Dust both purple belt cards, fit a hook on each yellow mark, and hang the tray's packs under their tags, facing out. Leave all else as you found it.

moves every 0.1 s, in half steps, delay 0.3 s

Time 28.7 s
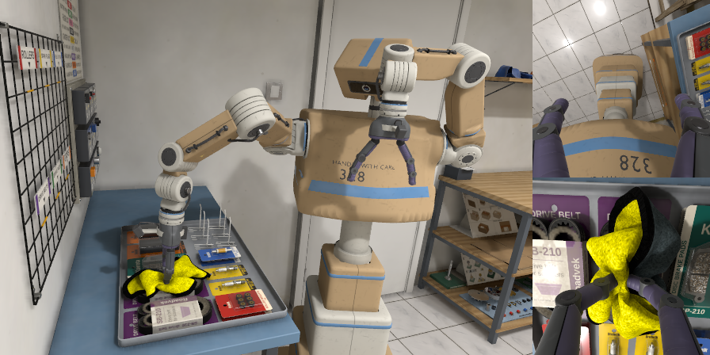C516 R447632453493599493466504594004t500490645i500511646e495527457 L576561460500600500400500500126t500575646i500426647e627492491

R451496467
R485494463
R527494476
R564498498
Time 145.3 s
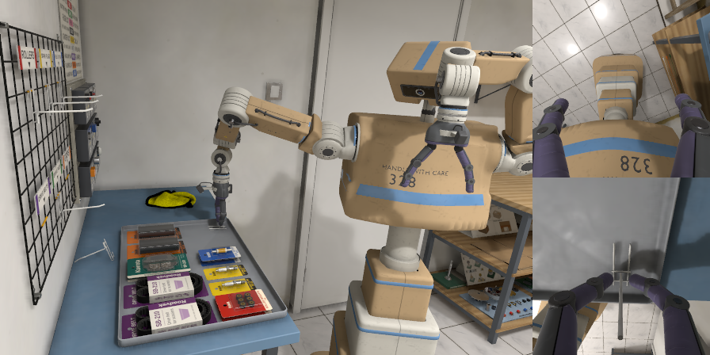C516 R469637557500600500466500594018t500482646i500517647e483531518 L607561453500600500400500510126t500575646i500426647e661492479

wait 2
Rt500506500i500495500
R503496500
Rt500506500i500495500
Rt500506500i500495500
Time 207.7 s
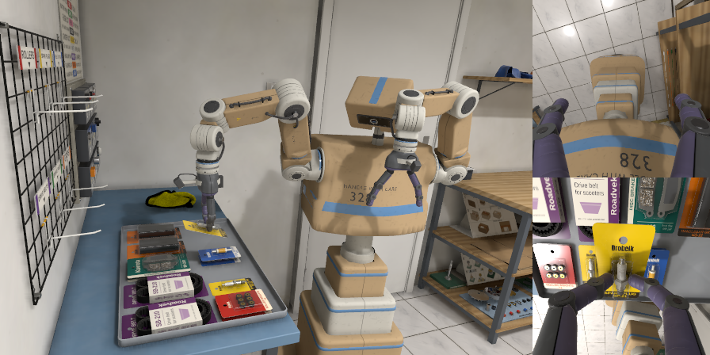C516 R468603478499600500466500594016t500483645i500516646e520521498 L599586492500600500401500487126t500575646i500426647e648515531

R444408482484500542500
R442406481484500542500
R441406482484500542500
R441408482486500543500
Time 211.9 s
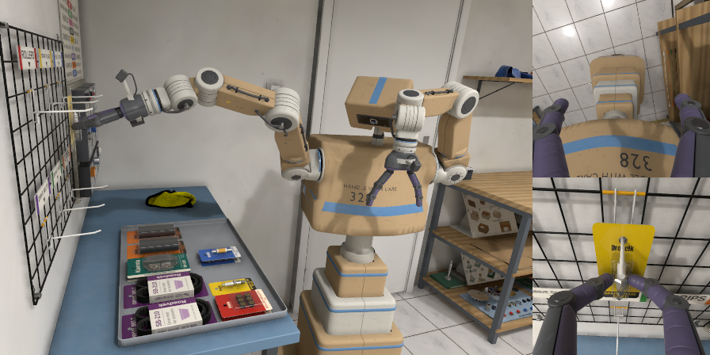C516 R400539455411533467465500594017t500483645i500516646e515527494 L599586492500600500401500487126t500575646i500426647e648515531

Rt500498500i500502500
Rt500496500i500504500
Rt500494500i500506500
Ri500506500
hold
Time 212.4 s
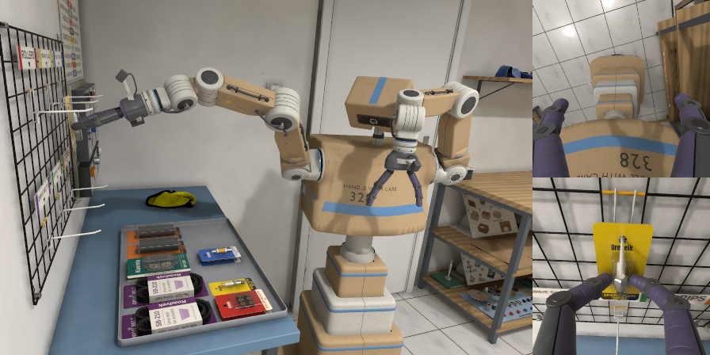C516 R400539455411533467465500594021t500480646i500518646e515527494 L599586492500600500401500487126t500575646i500426647e648515531

hold
hold
hold
hold
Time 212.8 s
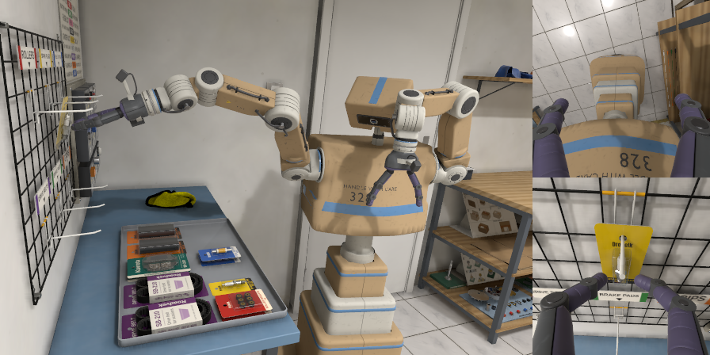C516 R400539455411533467465500594033t500475646i500524646e515527494 L599586492500600500401500487126t500575646i500426647e648515531

R503498505
R507498507
R516498509
R532498512
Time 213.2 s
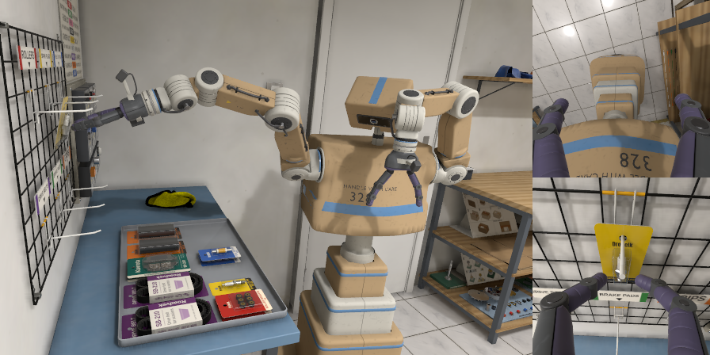C516 R400539455411533467465500594033t500475646i500525646e515527494 L599586492500600500401500487126t500575646i500426647e648515531

R549498520e549490498
R567502524500500497500
R578510529502500491500
R577528525507500483500
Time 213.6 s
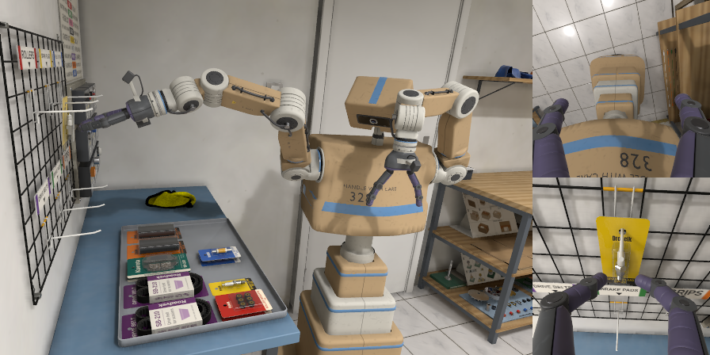C516 R406540457411532467465500594033t500475646i500525646e522526493 L599586491500600500401500487126t500575646i500426647e648515531

R571550520511500472500
R563570513515500462500
R560586508517502454500
R558590506518502449500e480486517
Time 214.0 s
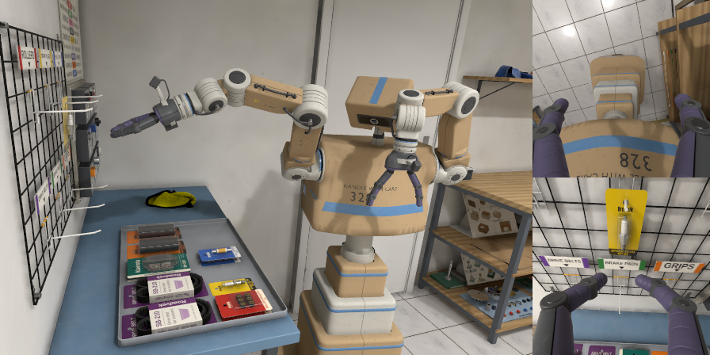C516 R422546462416543468465500594033t500475646i500525646e535524494 L599586492500600500401500487126t500575646i500426647e648515531

R561590506520500448500
R566588507520500448500
R568586507518500449500
R571586507517500451500 L503498503
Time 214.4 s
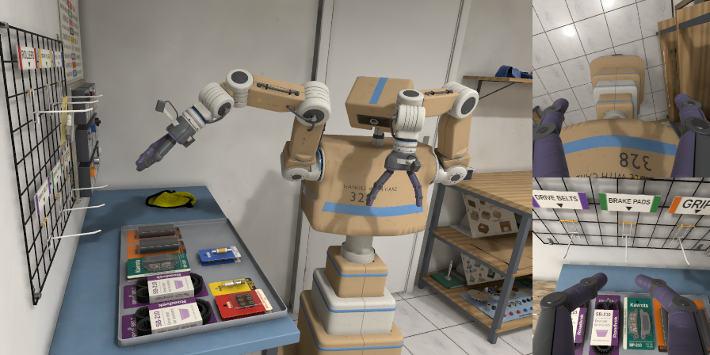C516 R433564463433569475465501594033t500475646i500525646e535522496 L599586492500600500401500487126t500575646i500426647e648515531

R576584508517500451500
R576582508518500452500
R576580508517500454500
R577582507516500458500
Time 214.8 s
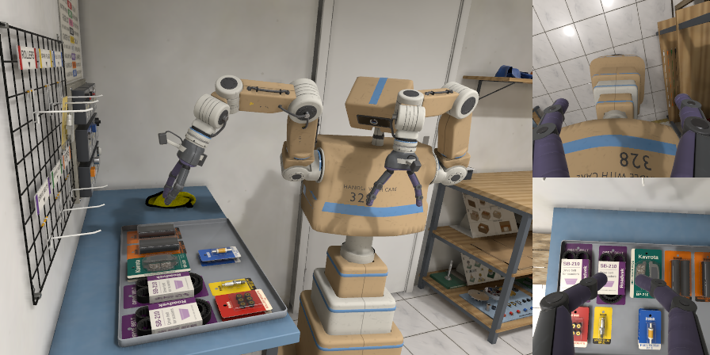C516 R451587464466593487466501594033t500475646i500525646e527521498 L599586492500600500401500487126t500575646i500426647e648515531

R580584507515500459500
R578582502513500461500e457524486
R575584500512500465500e459528483
R568580502510500471500
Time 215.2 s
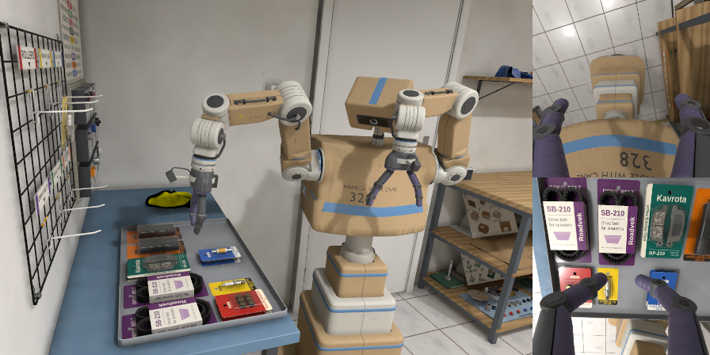C516 R468605465497600499466500594033t500475646i500525646e519524496 L599586492500600500401500487126t500575646i500426647e648515531

R559572499507500477500
R545554497505500486500
R530536500502502491500
R517520502
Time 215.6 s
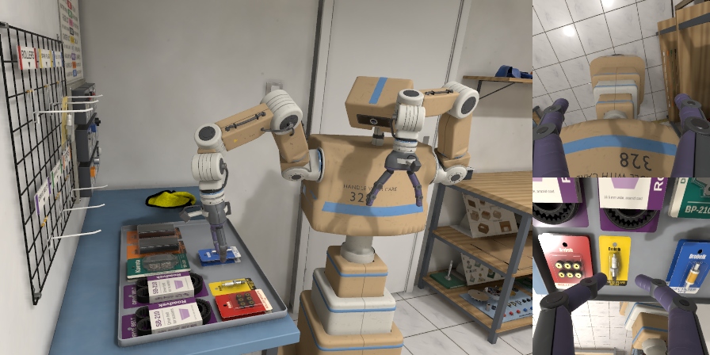C516 R481621465517598506466500594033t500475646i500525646e514529493 L599586492500600500401500487126t500575646i500426647e648515531

R507504501500500497500
R503498503
hold
hold
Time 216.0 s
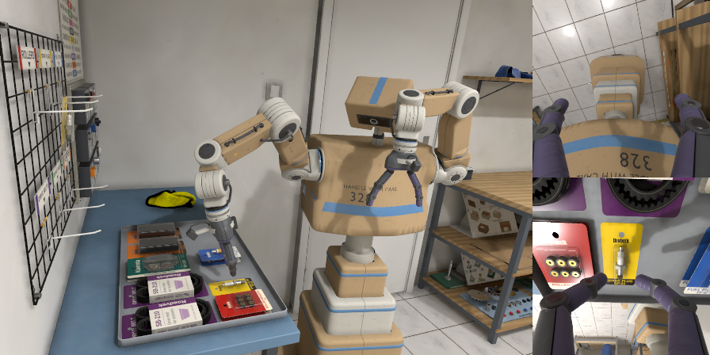C516 R487629465522597508467500594033t500475646i500525646e513533490 L599586492500600500401500487126t500575646i500426647e648515531

R503504503
R507514504
R509528505
R510538506499500501500
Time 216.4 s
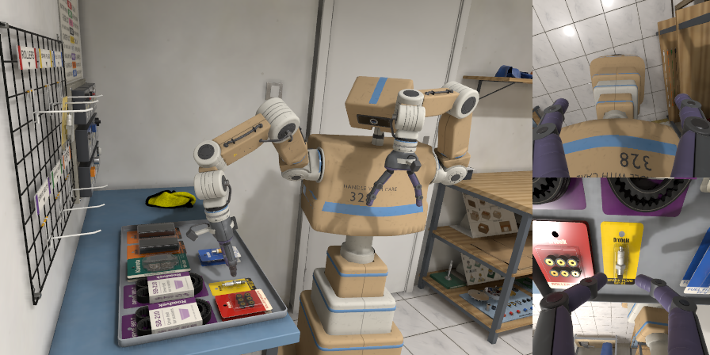C516 R487629465523597508466500594033t500475646i500525646e512534490 L599586492500600500401500487126t500575646i500426647e648515531

R509538505
R509530505
R507520504
R503510503
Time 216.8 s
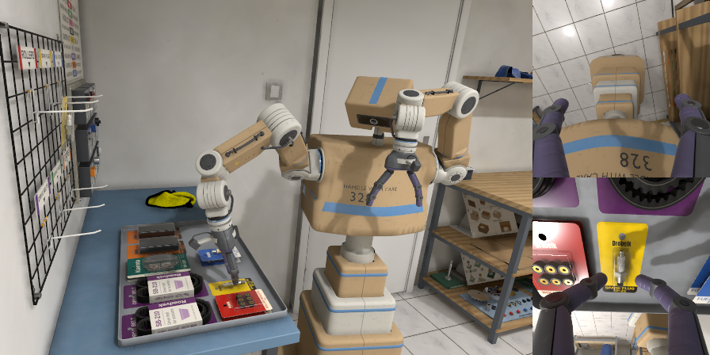C516 R488636465523597508466500594033t500475646i500525646e513537487 L599586492500600500401500487126t500575646i500426647e648515531

hold
hold
Rt500502500i500497500
Rt500506499i500492498
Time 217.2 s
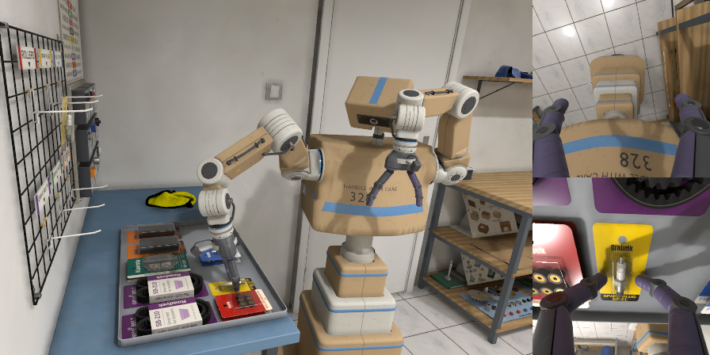C516 R489640465523597508466500594033t500475646i500525646e514540485 L599586492500600500401500487126t500575646i500426647e648515531

Rt500510497i500485496
R503498503t500517494i500476491
Rt500520492i500472487
Rt500514495i500482492
Rt500508498i500490497
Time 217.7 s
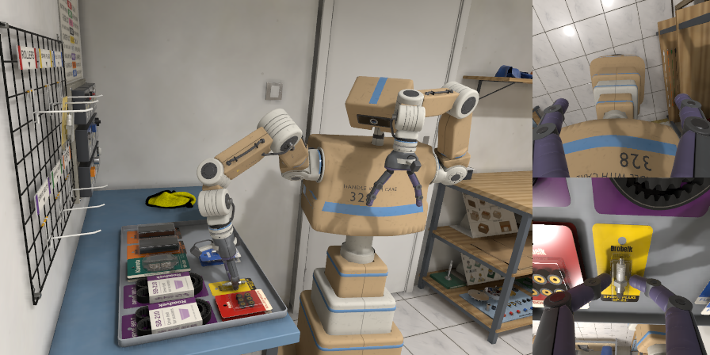C516 R489640465523597508466500594017t500481644i500516644e514540485 L599586492500600500401500487126t500575646i500426647e648515531

R500488503
R500476503
R503460503t500509497i500488496
R500444503
R490428505500500503500
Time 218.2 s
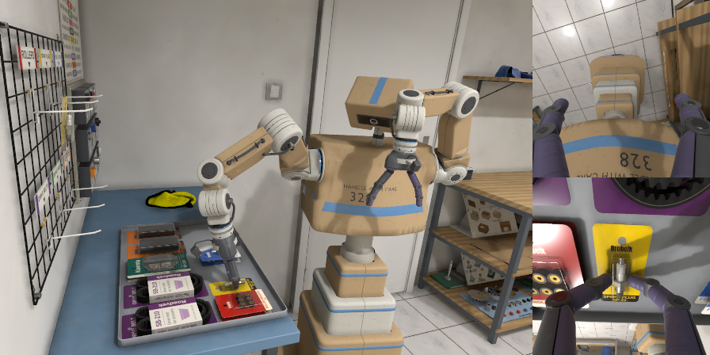C516 R489639465523597508466500594017t500482645i500516645e514539485 L599586492500600500401500487126t500575646i500426647e648515531

R480418504498500506500
R465410506495500512500t500510497i500485495
R451408507495500517500t500512496i500482493
R439410505493500523500t500515495i500479491e505464534
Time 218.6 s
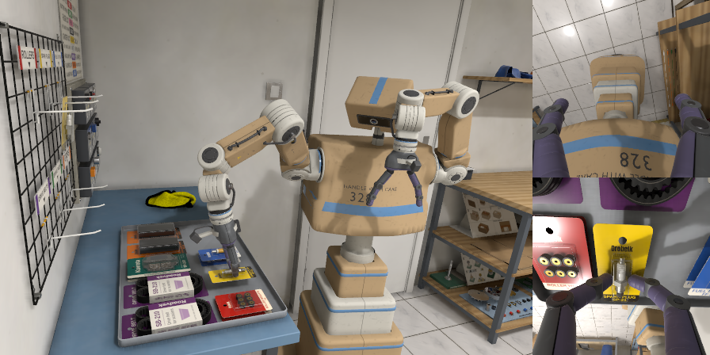C516 R487627466521597507466500594017t500482645i500516645e516531491 L599586492500600500401500487126t500575646i500426647e648515531

R431410503490500529500t500517493i500476489
R428414503489500533500t500519491i500473486
R425412500487500539500t500521490i500470484
R425414497485500541500
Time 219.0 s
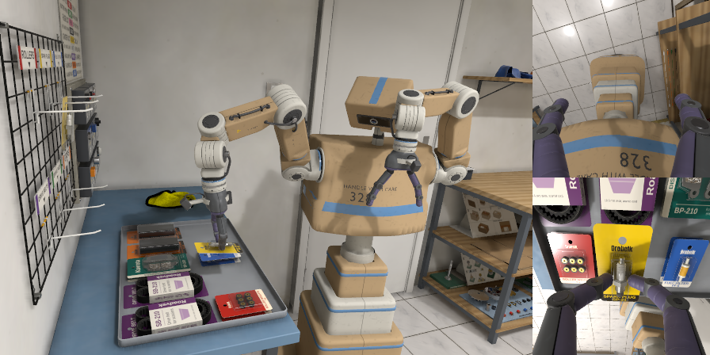C516 R477610466510600503466500594017t500483645i500516645e517524497 L599586492500600500401500487126t500575646i500426647e648515531

R428414497484500542500
R428412497484500545500
R430414497484500545500
R429410496484500548500
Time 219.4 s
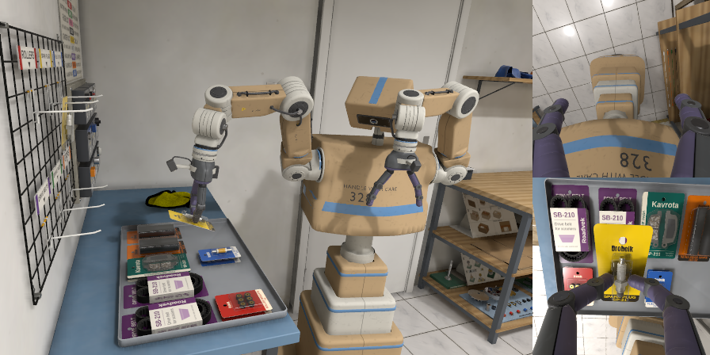C516 R461592465484598494466500594016t500483645i500516645e523520500 L599586492500600500401500487126t500575646i500426647e648515531

R432410496483500549500
R436408497483500549500e529508491
R440406498482500551500e526508491
R443402501482502551500
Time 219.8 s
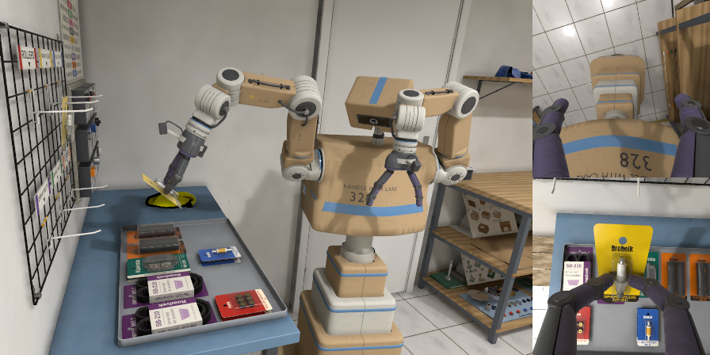C516 R442571464449584482466500594016t500483645i500516645e531520499 L599586492500600500401500487126t500575646i500426647e648515531

R448402499482502551500
R453414499483500546500
R459426498484500539500
R466446499489500528500
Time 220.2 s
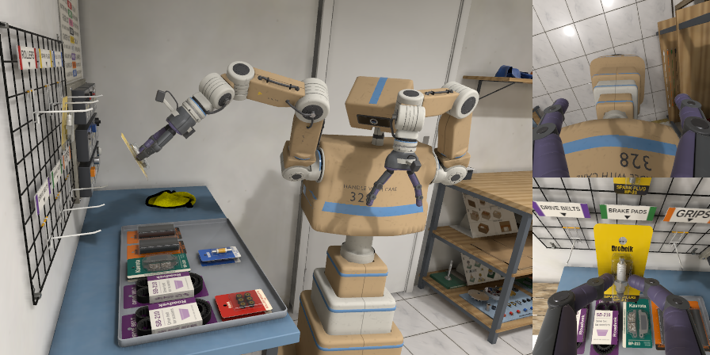C516 R428551463423558473467500594016t500483645i500516645e536521497 L599586492500600500401500487126t500575646i500426647e648515531

R474466499494500519500
R486484498t500518492i500473487
R494492500t500511495i500482492
R499496501499500501500t500507497i500487495
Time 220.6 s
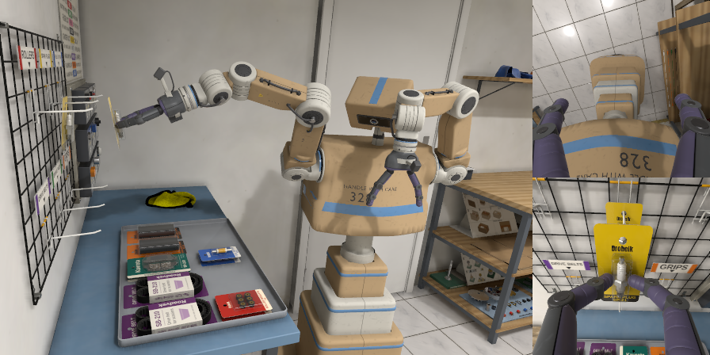C516 R420537462412537469467501594016t500483645i500516645e535523495 L599586492500600500401500487126t500575646i500426647e648515531

hold
hold
Rt500509497
hold
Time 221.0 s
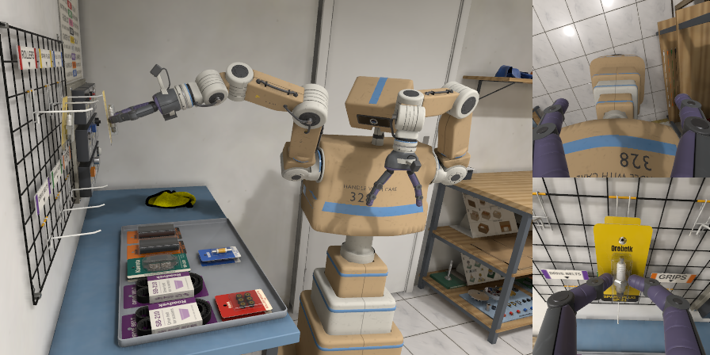C516 R417535461411533468467500594017t500482645i500516645e534524494 L599586492500600500401500487126t500575646i500426647e648515531

hold
hold
R504496501
hold
R503496503
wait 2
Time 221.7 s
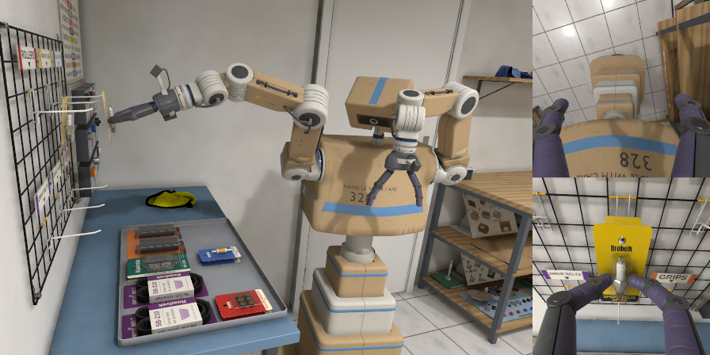C516 R417536461411533468467500594017t500482645i500516645e534524494 L599586492500600500401500487126t500575646i500426647e648515531

R499496504
R496498504499498501500
R493500502
R487504499499498501500
R481506497
R478506494499500504500
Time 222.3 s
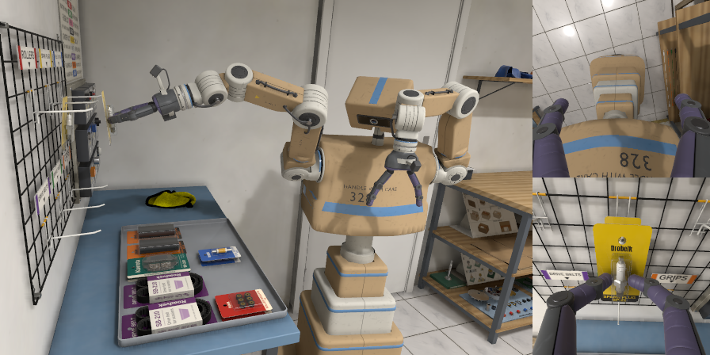C516 R417536461411532468466501594017t500482645i500516645e533524494 L599586492500600500401500487126t500575646i500426647e648515531

R474504493498500509500
R470502492495500512500
R474502493495500512500e480514490
R481500497498500509500e484510494
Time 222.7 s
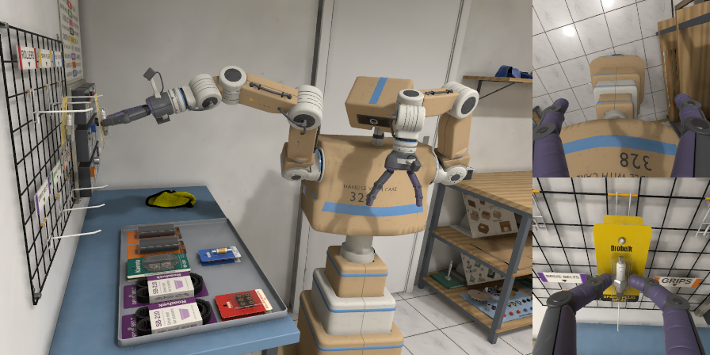C516 R412538459411530467465500594017t500482645i500516645e529526492 L599586492500600500401500487126t500575646i500426647e648515531

R492498501499500504500e490508494
hold
hold
hold
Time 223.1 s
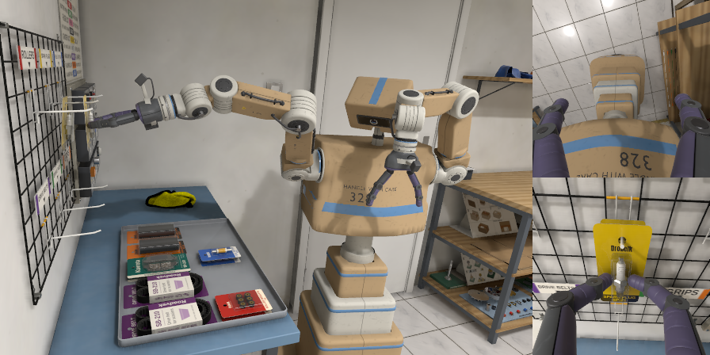C516 R406539458409524466465500594017t500482645i500516645e526528491 L599586492500600500401500487126t500575646i500426647e648515531

Rt500505499i500494498
Rt500501500i500499500
Rt500498500i500502500
Rt500496500i500504500
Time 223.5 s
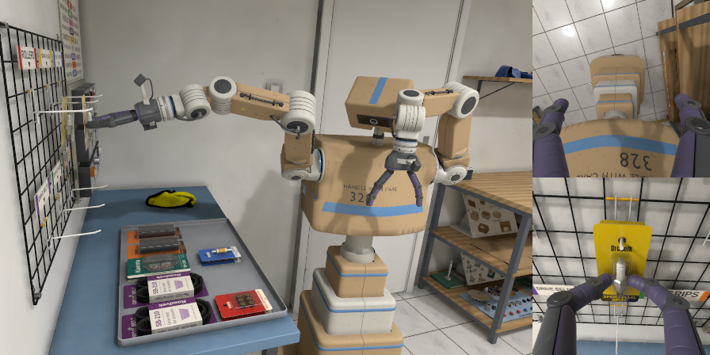C516 R406539458409523466465500594017t500482645i500516645e526528491 L599586492500600500401500487126t500575646i500426647e648515531

Rt500492500i500509500
Rt500493500i500509501
hold
hold
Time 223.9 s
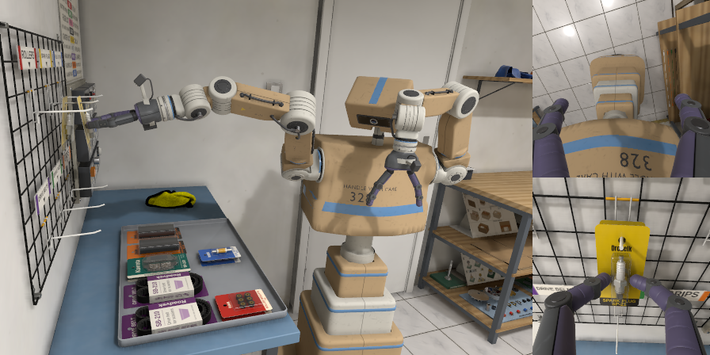C516 R406539458409523466465500594024t500478646i500519646e526528491 L599586492500600500401500487126t500575646i500426647e648515531

hold
hold
R503498503
hold
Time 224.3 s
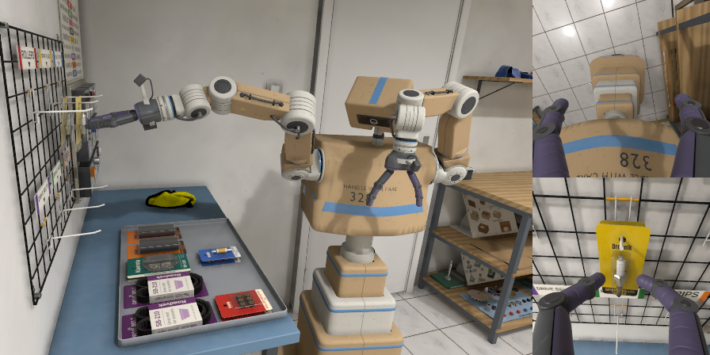C516 R406539458409523466465500594038t500472646i500527646e526528491 L599586492500600500401500487126t500575646i500426647e648515531

R507498504
R518498510
R534500516
R552504522500500497500
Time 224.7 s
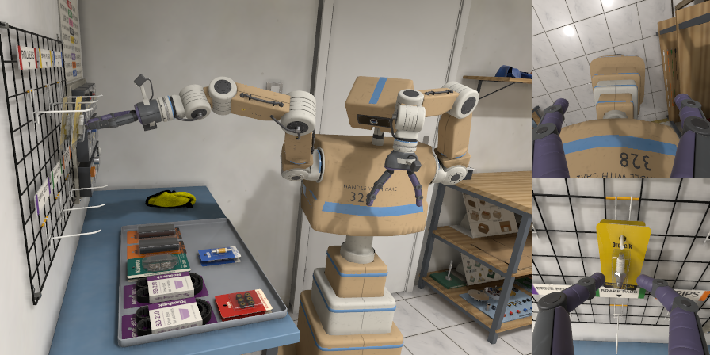C516 R406539458409523466465500594038t500472646i500527646e526528491 L599586492500600500401500487126t500575646i500426647e648515531

R566516532504500490500
R572534537507500480500
R569554540511500470500
R563572543515500459500e524478527
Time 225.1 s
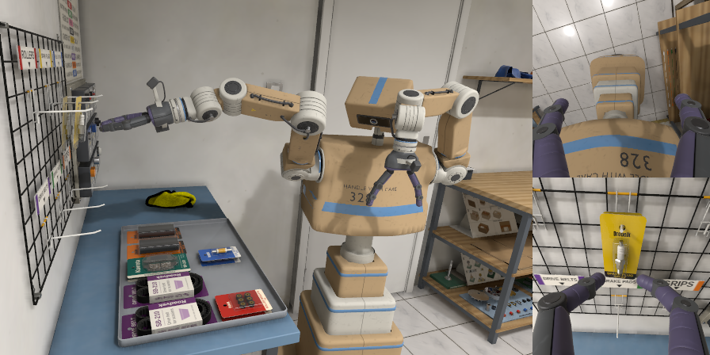C516 R415541461409524466465501594038t500472646i500527646e532528491 L599586492500600500401500487126t500575646i500426647e648515531

R559582545517500456500e510476528
R559590545518500452500e499478523
R559590542518500452500e488482516
R559592542518500452500e480484514
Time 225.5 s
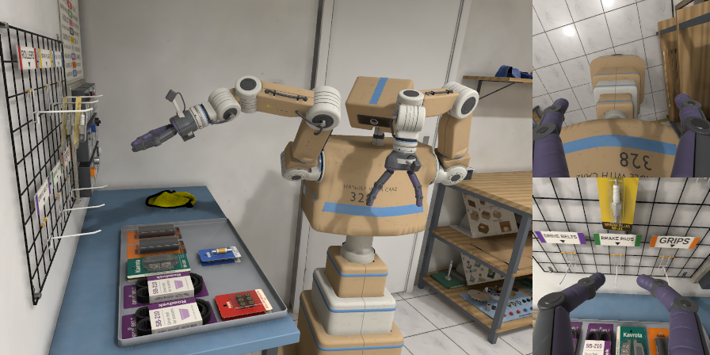C516 R431557470419551470465501594038t500472646i500527646e543523496 L599586492500600500401500487126t500575646i500426647e648515531

R558590543518500452500
R558590543518500449500
R558592543518500449500
R557592545518500452500
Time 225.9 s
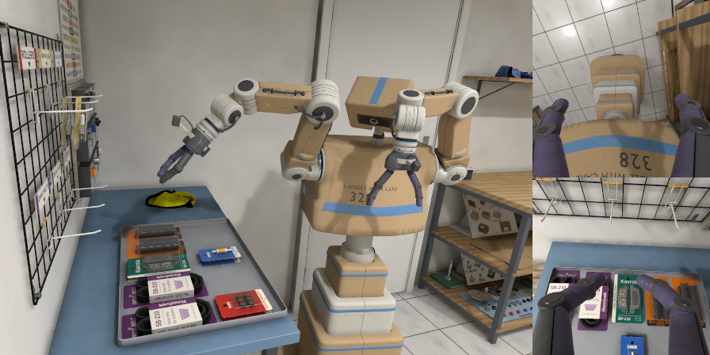C516 R443578479441578478465500594038t500472646i500527646e540520499 L599586492500600500401500487126t500575646i500426647e648515531

R555592543517500454500
R556590542517500454500
R558594543518500452500e430514491
R556592542518500452500
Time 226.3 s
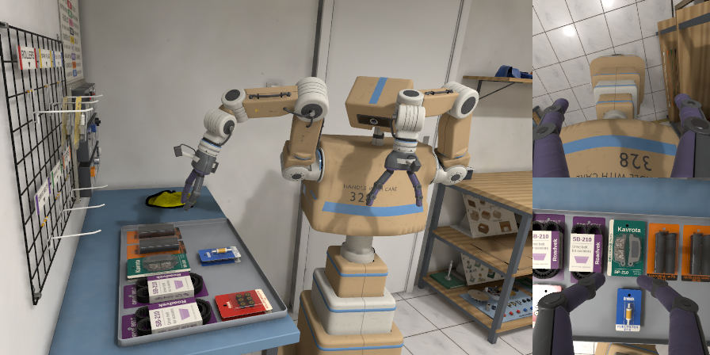C516 R456598488472595489465500594038t500472646i500527646e531520499 L599586492500600500401500487126t500575646i500426647e648515531

R552586541516500455500
R546576536515500462500
R537558528511500470500
R527540521509502478500
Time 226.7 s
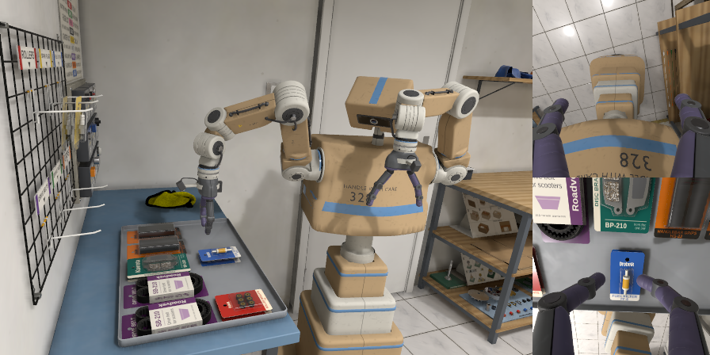C516 R469619497506600502465500594038t500472646i500527646e516525496 L599586492500600500401500487126t500575646i500426647e648515531

R515520513505502488500
R507506507501500496500
hold
hold
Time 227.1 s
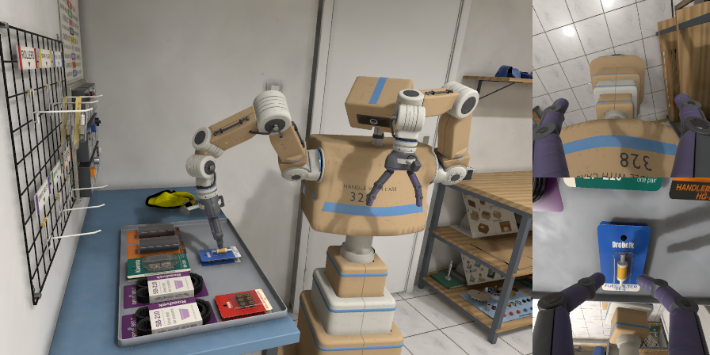C516 R474628501522597508466500594038t500472646i500527646e509529494 L599586492500600500401500487126t500575646i500426647e648515531

hold
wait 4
R503506503
R504516504
R507524504
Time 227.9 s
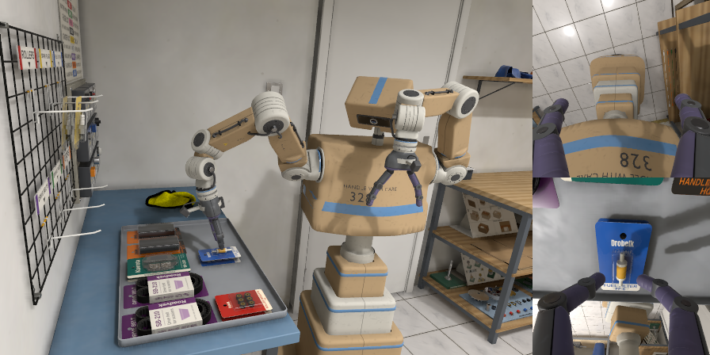C516 R475629501523597508466500594038t500472646i500527646e507530494 L599586492500600500401500487126t500575646i500426647e648515531

R509526505
R507520507
R504512504
hold
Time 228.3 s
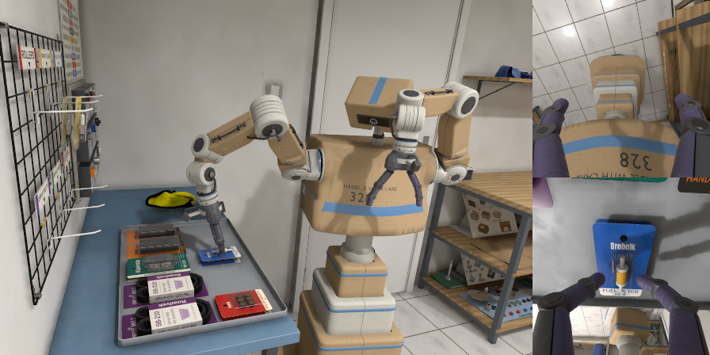C516 R476634501523597508466500594038t500472646i500527646e506533492 L599586492500600500401500487126t500575646i500426647e648515531

hold
hold
Rt500504500i500496500
hold
Rt500504500
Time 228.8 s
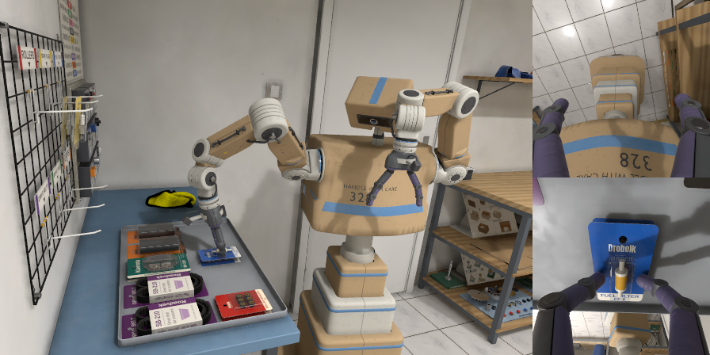C516 R476636502523597508466500594038t500472646i500527646e506534491 L599586492500600500401500487126t500575646i500426647e648515531

Rt500504500i500496500
Rt500504500i500496500
Rt500504500i500496500
Rt500504500i500496500
Rt500501500i500500501
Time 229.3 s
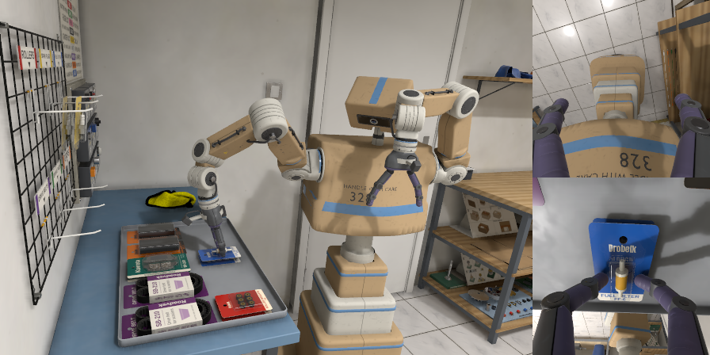C516 R476636502523597508466500594029t500477646i500523646e506534491 L599586492500600500401500487126t500575646i500426647e648515531

Rt500508497i500488496
Rt500517493i500475489
Rt500523490i500467484
R502490504
R500476503t500522490
R496456502499500504500t500520492i500472487
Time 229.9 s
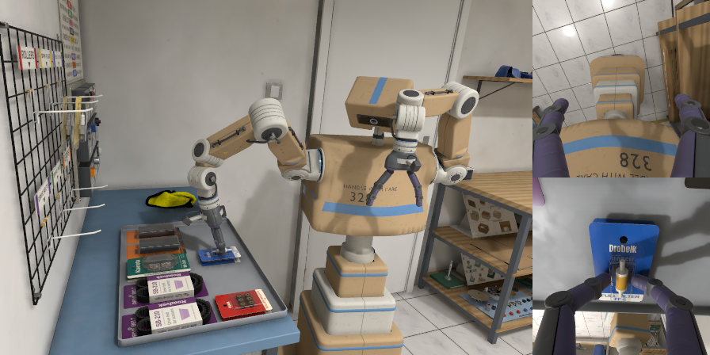C516 R476636502523597508466500594023t500481645i500520646e506534491 L599586492500600500401500487126t500575646i500426647e648515531

R487440502496500510500t500513495i500480493e525464520
R475424502493500517500t500509497i500486496e536456526
R459412501492500525500e543456527
R448404499489500533500t500511496i500483494
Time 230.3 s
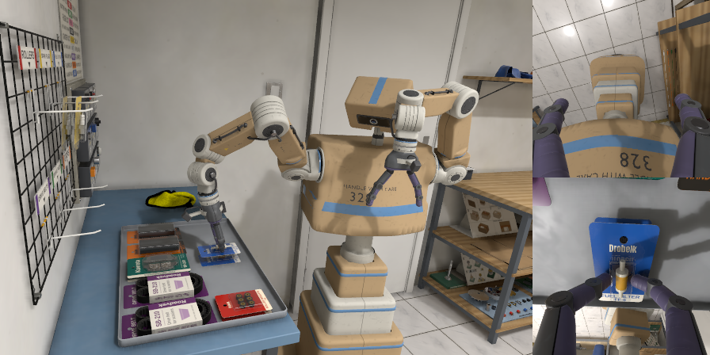C516 R475630502521598507466500594022t500481645i500519645e510529494 L599586492500600500401500487126t500575646i500426647e648515531

R438400498487500539500t500510497i500485495
R435404498485500541500t500512496i500481493
R433404500484500542500t500514494i500478491
R433402500486500543500t500517493i500475489
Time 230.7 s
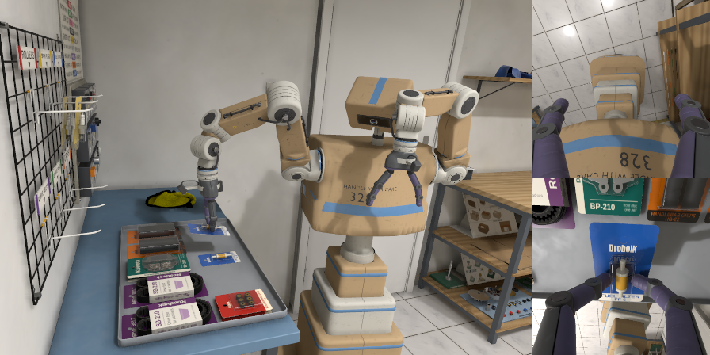C516 R465611501500600500466500594023t500481645i500520646e520520500 L599586492500600500401500487126t500575646i500426647e648515531

R433402500486500543500t500519492i500472487e531482519
R435406498484500542500t500516493i500475489e524484518
R432404498483500544500t500519492i500472487e518488516
R432404498484500545500t500521491i500469485e512494511
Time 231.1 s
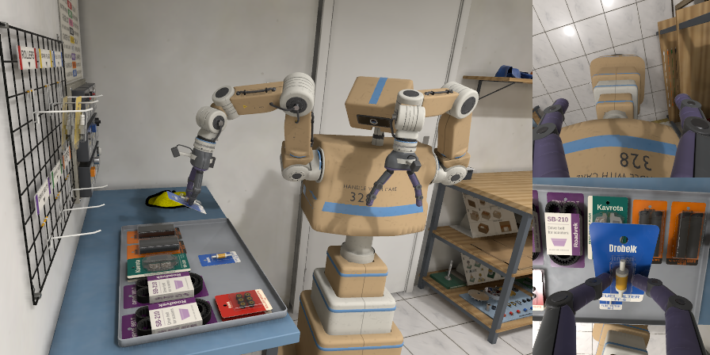C516 R449591500470595489466500594022t500481645i500520646e528516505 L599586492500600500401500487126t500575646i500426647e648515531

R432404498486500543500t500522490i500468484e506496508
R435406498484500542500e499496507
R433404500483500544500e495496506
R433406500483502544500e489498503
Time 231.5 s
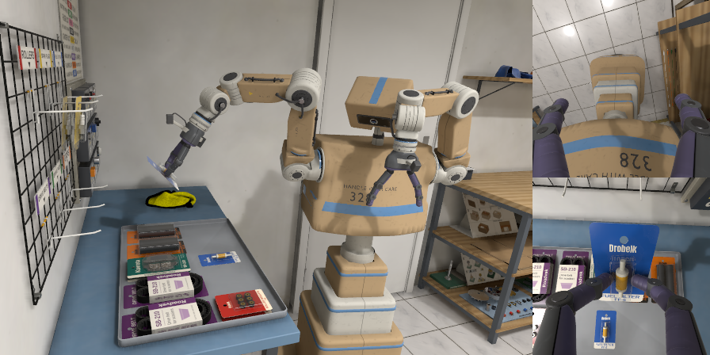C516 R435573499445581480466500594022t500481645i500520646e530514508 L599586492500600500401500487126t500575646i500426647e648515531

R433408500484502542500e483500501
R436416500487500539500e476502500
R443428498488500535500e473504500
R454448497490500526500
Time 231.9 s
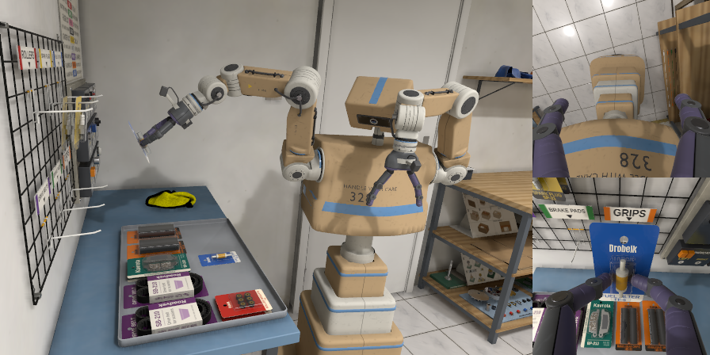C516 R418550498422555472466501594022t500481645i500520646e528512510 L599586492500600500401500487126t500575646i500426647e648515531

R469468496494500516500
R481482497
R492492501499500504500t500516493i500475489
Rt500509497i500484495
